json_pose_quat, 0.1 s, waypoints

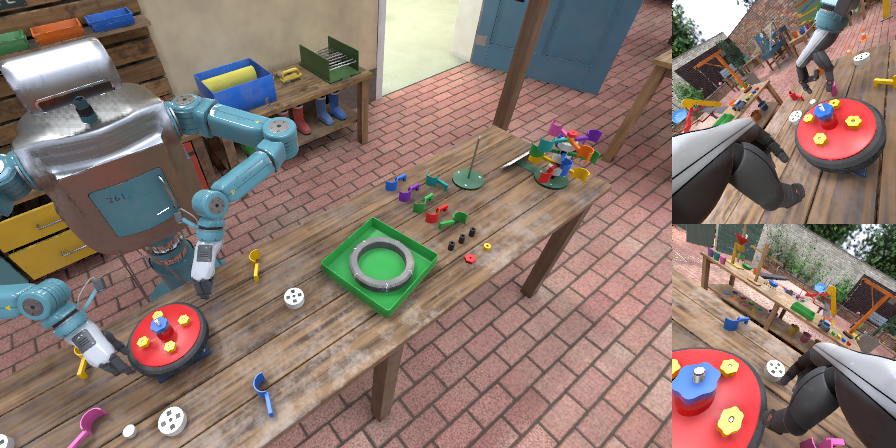R 566 -170 128, 2 22 -98, 100 3 3, 26, tips 15 18 124, 15 75 125, 6 43 74. L 513 60 165, -6 -11 -99, -83 55 0, 22, tips 15 -21 124, 15 -73 125, 6 -44 74. Base. Camera 1160 55 946, -59 37 -72, 57 82 -4
{"right": {"position": [0.566, -0.170, 0.128], "rotation": [0.070, -0.691, -0.715, -0.086], "gripper": 0.026, "thumb": [0.015, 0.018, 0.124], "index": [0.015, 0.075, 0.125], "middle": [0.006, 0.043, 0.074]}, "left": {"position": [0.513, 0.060, 0.165], "rotation": [0.054, 0.473, -0.879, 0.032], "gripper": 0.022, "thumb": [0.015, -0.021, 0.124], "index": [0.015, -0.073, 0.125], "middle": [0.006, -0.044, 0.074]}, "base": [0.000, 0.000, 0.000]}

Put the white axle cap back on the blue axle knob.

{"right": {"position": [0.598, -0.192, 0.108], "rotation": [0.051, -0.633, -0.769, -0.068], "gripper": 0.025}, "left": {"position": [0.507, 0.113, 0.185], "rotation": [0.022, 0.470, -0.883, 0.008], "gripper": 0.023, "thumb": [0.016, -0.021, 0.124], "middle": [0.006, -0.044, 0.073]}}
